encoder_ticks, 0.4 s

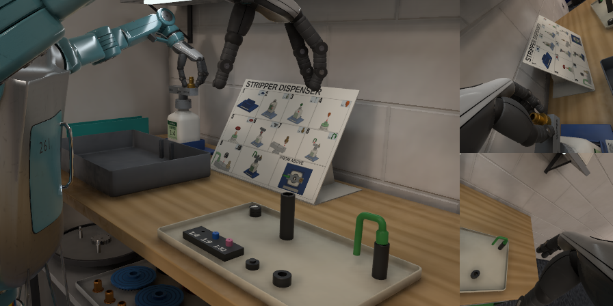R joints 121 61 -74 112 83 -94 50, 502 -281 334, 0 0 -100, 100 0 0, 96, tips 15 -12 123, 21 106 124, 4 106 125. L joints 126 79 -91 36 107 -90 -61, 427 692 245, 0 0 -100, -94 35 0, 25, tips 21 -26 125, 24 -67 126, 5 -64 125. Torso joints 233. Base. Camera 396 -869 381, 10 97 -23, 100 -10 1
3422,2740,1210,3327,2989,977,2618,96,15,-12,123,21,106,124,4,106,125,3482,2949,1009,2460,3264,1021,1353,25,21,-26,125,24,-67,126,5,-64,125,233,0,0,2048

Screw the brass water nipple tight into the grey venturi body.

3421,2740,1210,3326,2988,977,2617,96,15,-12,123,21,106,124,4,106,125,3485,3083,1026,2767,3102,1156,1777,36,17,-21,125,24,-72,126,6,-72,126,233,0,0,2048
